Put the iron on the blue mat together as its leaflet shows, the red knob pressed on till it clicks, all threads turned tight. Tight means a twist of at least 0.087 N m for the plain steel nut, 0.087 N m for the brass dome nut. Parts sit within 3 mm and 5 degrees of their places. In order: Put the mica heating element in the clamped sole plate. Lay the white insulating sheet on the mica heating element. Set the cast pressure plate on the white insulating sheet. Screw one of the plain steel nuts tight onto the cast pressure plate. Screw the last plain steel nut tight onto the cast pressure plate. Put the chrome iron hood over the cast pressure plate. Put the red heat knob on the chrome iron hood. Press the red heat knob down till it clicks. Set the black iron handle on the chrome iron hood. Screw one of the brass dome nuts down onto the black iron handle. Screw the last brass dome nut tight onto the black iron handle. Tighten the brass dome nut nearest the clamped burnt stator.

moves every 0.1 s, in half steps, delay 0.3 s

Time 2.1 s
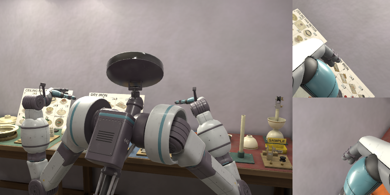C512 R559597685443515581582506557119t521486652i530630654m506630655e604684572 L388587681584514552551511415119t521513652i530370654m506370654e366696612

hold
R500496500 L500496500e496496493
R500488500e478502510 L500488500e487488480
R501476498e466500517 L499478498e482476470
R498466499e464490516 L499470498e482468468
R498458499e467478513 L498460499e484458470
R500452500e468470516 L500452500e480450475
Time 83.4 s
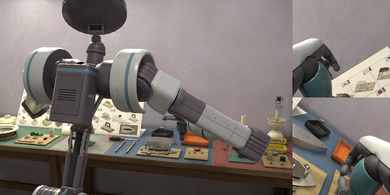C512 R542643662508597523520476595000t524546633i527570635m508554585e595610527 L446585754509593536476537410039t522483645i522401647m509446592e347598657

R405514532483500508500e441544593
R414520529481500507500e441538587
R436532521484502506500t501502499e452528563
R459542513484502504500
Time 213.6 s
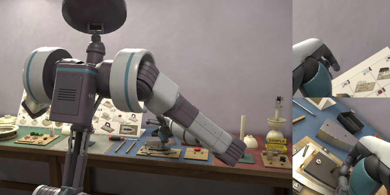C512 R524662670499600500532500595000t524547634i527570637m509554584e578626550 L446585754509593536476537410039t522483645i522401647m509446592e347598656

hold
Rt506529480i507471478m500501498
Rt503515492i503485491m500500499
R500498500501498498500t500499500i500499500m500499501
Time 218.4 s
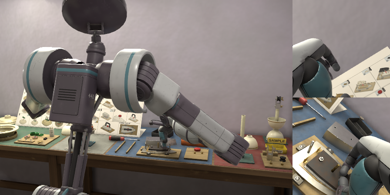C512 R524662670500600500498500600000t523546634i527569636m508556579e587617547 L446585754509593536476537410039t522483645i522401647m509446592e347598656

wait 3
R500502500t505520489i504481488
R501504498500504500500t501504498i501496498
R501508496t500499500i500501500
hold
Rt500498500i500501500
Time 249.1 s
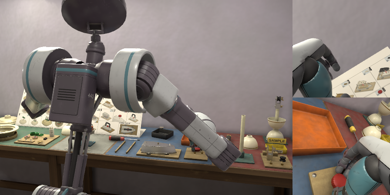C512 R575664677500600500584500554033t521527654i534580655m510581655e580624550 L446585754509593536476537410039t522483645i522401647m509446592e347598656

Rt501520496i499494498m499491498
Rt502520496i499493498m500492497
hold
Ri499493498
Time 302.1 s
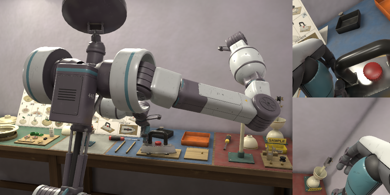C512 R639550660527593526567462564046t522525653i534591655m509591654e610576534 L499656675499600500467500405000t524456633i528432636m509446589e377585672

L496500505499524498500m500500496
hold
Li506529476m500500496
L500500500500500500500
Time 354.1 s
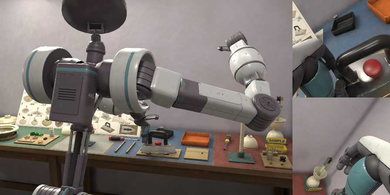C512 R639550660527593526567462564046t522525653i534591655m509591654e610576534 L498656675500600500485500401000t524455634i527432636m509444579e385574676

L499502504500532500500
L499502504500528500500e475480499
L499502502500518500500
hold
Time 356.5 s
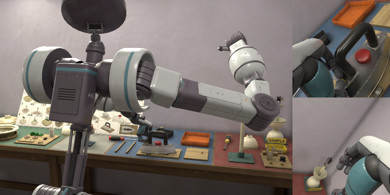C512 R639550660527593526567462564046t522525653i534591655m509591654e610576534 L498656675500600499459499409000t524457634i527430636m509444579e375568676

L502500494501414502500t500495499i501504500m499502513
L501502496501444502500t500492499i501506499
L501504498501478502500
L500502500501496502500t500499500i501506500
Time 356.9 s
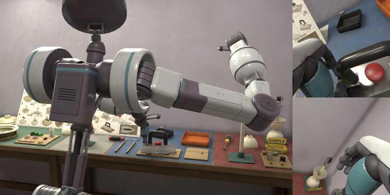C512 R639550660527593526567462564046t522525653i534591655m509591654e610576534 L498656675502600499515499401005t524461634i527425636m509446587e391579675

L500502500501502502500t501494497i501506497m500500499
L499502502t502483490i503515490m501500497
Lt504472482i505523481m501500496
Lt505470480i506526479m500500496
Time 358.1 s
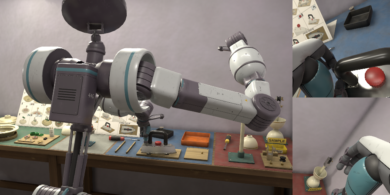C512 R639550660527593526567462564046t522525653i534591655m509591654e610576534 L498656675500600500508500400000t524456634i528432636m509446582e391578675

L499502502500518500500m500498498
hold
hold
hold
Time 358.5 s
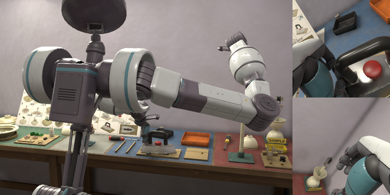C512 R639550660527593526567462564046t522525653i534591655m509591654e610576534 L498656675500600500489500401000t524456634i528432636m509445579e386574676

L499504502500514500500
L499504502500526500500
L499504504500530500500
L499504504498532499500
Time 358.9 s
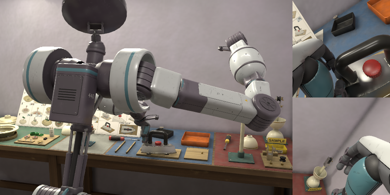C512 R639550660527593526567462564046t522525653i534591655m509591654e610576534 L498656675500600500482500402000t524456634i528432636m509444578e385574676

L499504504500532500500e471478500
L497504503500530500500
L497504503500518500500
hold
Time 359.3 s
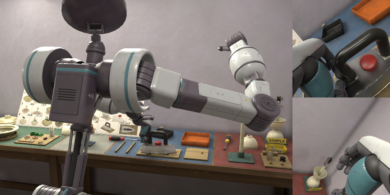C512 R639550660527593526567462564046t522525653i534591655m509591654e610576534 L498656675500600500460500408000t524456634i528432636m509444578e379570676

hold
hold
L497502503500514500500
L497502503500526500500
L496502505498530499500
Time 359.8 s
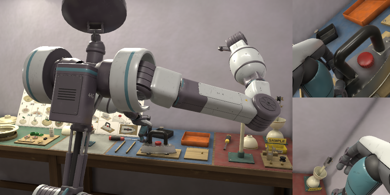C512 R639550660527593526567462564046t522525653i534591655m509591654e610576534 L498656675500600500455500411000t524456634i528432636m509444578e377569676

L496502505498530499500e479480500
L496502505500532500500
L496502505500530500500
L496502505500518500500
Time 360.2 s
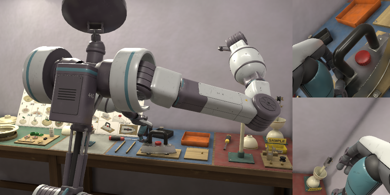C512 R639550660527593526567462564046t522525653i534591655m509591654e610576534 L499656675500600500438500422000t524456634i528432636m509444578e373565676

hold
hold
L496502505500498500500t504476485i505522483
L496500505500496500500t501491496i501508495
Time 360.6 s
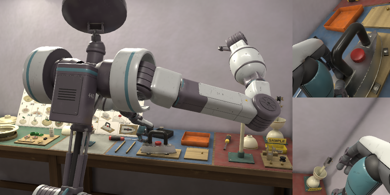C512 R639550660527593526567462564046t522525653i534591655m509591654e610576534 L499656675500600500427500431000t524456634i528432636m509444578e371563676

L496500505500496500500t500501500i500499500
L497500503501490498500e502502501
L496500501501460498500t499501500i500498500
L499502498500428500500t500502500e546542501
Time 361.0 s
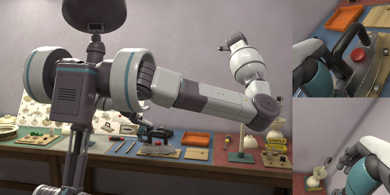C512 R639550660527593526567462564046t522525653i534591655m509591654e610576534 L499656675499600500429500430000t525456634i527432636m509444578e371563676

L502502494500412500500t500503500i499495500m500501505
L504498495502410501500t500504499i499494499m500502509e582550499
L500502494501410502500m500502509
L501500496501414502500t500496499i500504499m500500510e584548491
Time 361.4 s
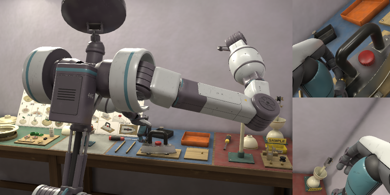C512 R639550660527593526567462564046t522525653i534591655m509591654e610576534 L498656675501600499466500406000t524458634i527430636m509444579e379571676

L501502496501444502500t500493500i500505500
L503500497501478502500
Lt500499500i500505500
L498504501499502502500i501505500
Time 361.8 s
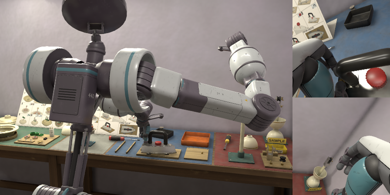C512 R639550660527593526567462564046t522525653i534591655m509591654e610576534 L498656675501600500524499403000t524457634i527430635m509446592e393580675

Lt501495497i501505497
Lt502482490i503514490m500500497
Lt504471483i505522483m500501496
Lt505469480i506525480
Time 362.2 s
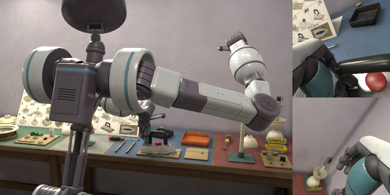C512 R639550660527593526567462564046t522525653i534591655m509591654e610576534 L498656675500600499523499403000t524457634i528432635m509445592e394581675

L502502501500504500500t505468480i505527480m500500496
L499502502500514500500t505468479i506527479m500500496
L499502502500526500500m500500496
L499504502500530500500m500500496
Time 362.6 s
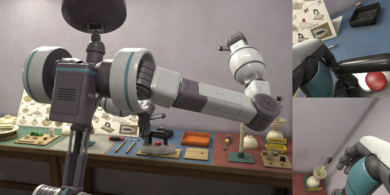C512 R639550660527593526567462564046t522525653i534591655m509591654e610576534 L498656674500600500523500403000t524456634i527432636m509446588e394581675

L499504502500532500500e475476507
L499504502500532500500m500500496
L499504502500530500500
L499504502500520500500m500499497
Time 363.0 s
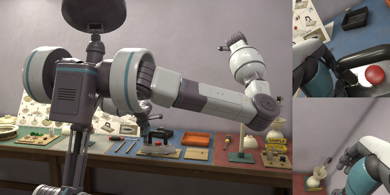C512 R639550660527593526567462564046t522525653i534591655m509591654e610576534 L498656674500600500500500400000t524455634i527432636m509446583e389577676

hold
L499504502
hold
L499504502500504500500
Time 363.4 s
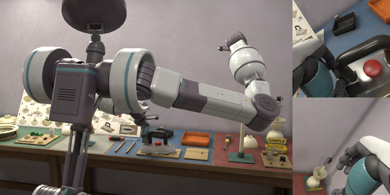C512 R639550660527593526567462564046t522525653i534591655m509591654e610576534 L498656675500600500489500401000t525455634i527432636m509445580e386575676

L499502502500514500500
L499502504500526500500
L499502504498530499500e473480500
L499502504498532499500
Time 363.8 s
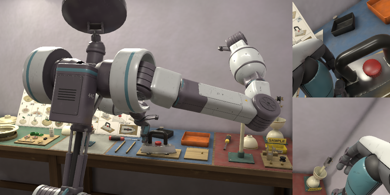C512 R639550660527593526567462564046t522525653i534591655m509591654e610576534 L498656675500600500482500402000t524455634i527432636m509445580e385574676

L499502504500532500500
L499502504500530500500
L499502504500518500500
hold
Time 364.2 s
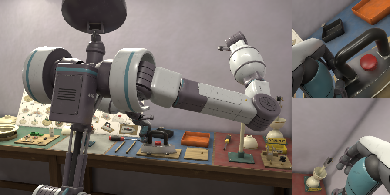C512 R639550660527593526567462564046t522525653i534591655m509591654e610576534 L498656675500600500462500407000t524455634i527432636m509445580e379570676

hold
L499502504501514498500e489488501
L499502504501526498500
L499502504500530500500
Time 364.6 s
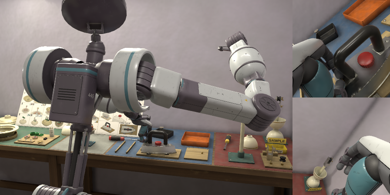C512 R639550660527593526567462564046t522525653i534591655m509591654e610576534 L498656675500600500454500411000t524455634i527432636m509445580e377569676

L499502504500532500500
L499502504500532500500
L498502506500530500500e484478499
L498502506498518499500
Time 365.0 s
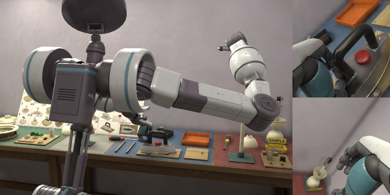C512 R639550660527593526567462564046t522525653i534591655m509591654e610576534 L498656675500600500438500422000t524455634i527432636m509445580e373566676

hold
L499502504500502500500
hold
Lt504476485i505522484m500500499
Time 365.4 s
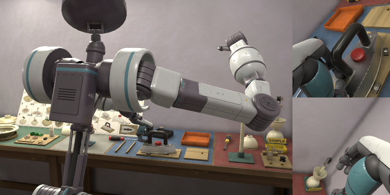C512 R639550660527593526567462564046t522525653i534591655m509591654e610576534 L498656675500600500428500431000t524455634i527432636m509445580e371563676

L499502504501498498500t501491496i501508496
L499500504t500501500i500499500m500500501
L499500504500496500500m500500501
L499500504500490500500t500501500
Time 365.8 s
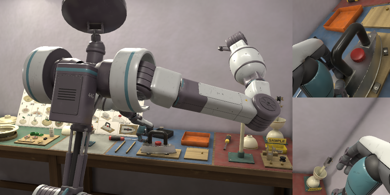C512 R639550660527593526567462564046t522525653i534591655m509591654e610576534 L499656675500600500428500431000t524455634i527432636m509445579e371563676

L498502499500460500500t500502500i500498500e523524501
L499500496500428500500t500504500i500496500
L502500494500414500500t500506500i499493500m500501504e568550502
L502500494502410501500t500503499i499495500m500500507
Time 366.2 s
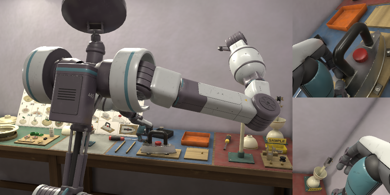C512 R639550660527593526567462564046t522525653i534591655m509591654e610576534 L498656676500600500438500421000t524456634i527431636m509445580e372565676

L501500496501408502500t500500499m500501509e589550495
L500500494501414502500t500494499i500503499m500500510
L501500496501446502500t500492499i500506499
L501506496501478504500t500494500i501506500
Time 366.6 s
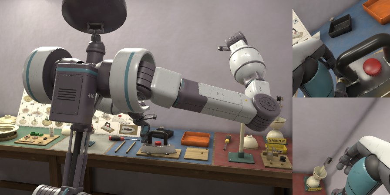C512 R639550660527593526567462564046t522525653i534591655m509591654e610576534 L498656675502600499508499400004t524460634i526425636m509446588e387577676

L500502500501496502500t501500500i500505500
L499500502501502502500t501501499i501505500
Lt501496497i501505497m500500499
L502502501500502500500t502483491i503514491m500500496
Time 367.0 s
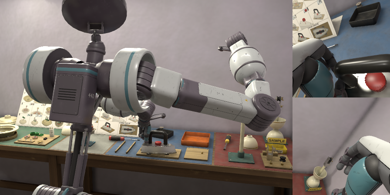C512 R639550660527593526567462564046t522525653i534591655m509591654e610576534 L498656674500600500524500403000t524456634i527431636m509446593e394582674

Lt504472484i505522483
Lt505470481i506525480m500500496
L500502500500502500500t505471483i506527479m500500496
L499502502500512500500m500500496e490486505
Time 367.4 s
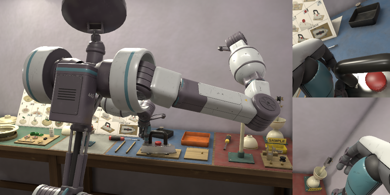C512 R639550660527593526567462564046t522525653i534591655m509591654e610576534 L498656674500600500523500403000t524454632i528432635m509445590e394581674

L499502502500524500500m500500496
L501504502498530499500t505472482i507528478m500500496
L501504502498532499500
L499504502498532499500i507528477m500500496
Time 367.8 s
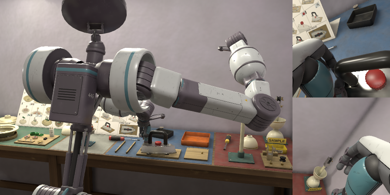C512 R639550660527593526567462564046t522525653i534591655m509591654e610576534 L498656674500600501514501401000t524453633i527432636m509445585e392579675

L499504502498530501500t505472481i506526480m500500496e474478505
L499506502499520502500t505476485i505523483m500499497
L499506502500508500500t505478487i505520486
Lt504481489i503516489m500499500
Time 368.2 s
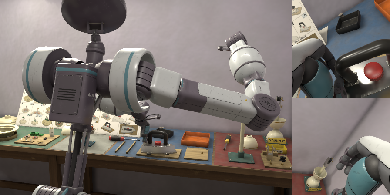C512 R639550660527593526567462564046t522525653i534591655m509591654e610576534 L498656675500600500492500400000t524452632i528435634m509445581e387575676

Lt504483490i503514491m500500501
L498508501498502499500t503485492i502511493m500500502
L498508501498512499500t503488493i502509494m500501503
L498508501500524500500t502490495i501507496m500501503
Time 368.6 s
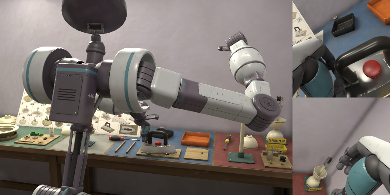C512 R639550660527593526567462564046t522525653i534591655m509591654e610576534 L498655675500600500488500401000t523451632i529437633m509444579e386574676

L497508503499530502500t502493496i501504497m500501503
L497508503499532502500t501496498i500502499m500500503e473480500
L497508503500532500500t501498499i500500501m500500503e471480500
L497506503498530499500t501500500i499498501m500500503e471484500
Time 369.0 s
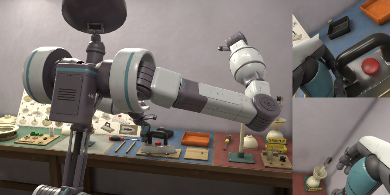C512 R639550660527593526567462564046t522525653i534591655m509591654e610576534 L498655675500600500474500404000t524451632i528437633m509446583e382572676

L497508503498518499500t500499500m500500503
Lm500500503
hold
hold
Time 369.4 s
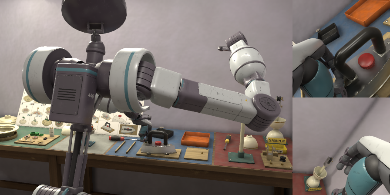C512 R639550660527593526567462564046t522525653i534591655m509591654e610576534 L498656675500600500455500410000t525452632i528437632m509446587e377569677

L497506503500514500500
L497506503500526500500
L497508503500530500500e479482500
L499508504498532499500
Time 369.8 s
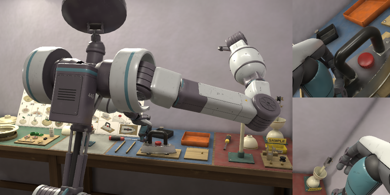C512 R639550660527593526567462564046t522525653i534591655m509591654e610576534 L498656675500600500452500413000t524452632i528436632m509446588e376568676

L499508504498532501500
L499508504500528500500
L497508503500518500500
hold
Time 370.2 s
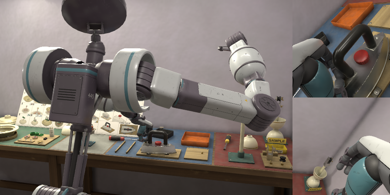C512 R639550660527593526567462564046t522525653i534591655m509591654e610576534 L499655675500600500431500428000t524453632i528436632m509446589e372564677

hold
L497506503498498499500m500500501
L497506503498496499500t501500500i499497502m500500502
L498506501500494500500t500503500i499493503m500500503
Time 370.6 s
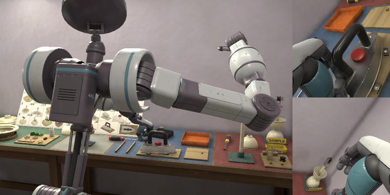C512 R639550660527593526567462564046t522525653i534591655m509591654e610576534 L498655675500600500427500431000t524453632i528436632m509446589e371563677

L498506501500490500500t500506501i498489503
L498504501500460500500i498489504m500500503e525522501
L499504498499428502500i498490504
L502502494499412502500i500497501e571550500
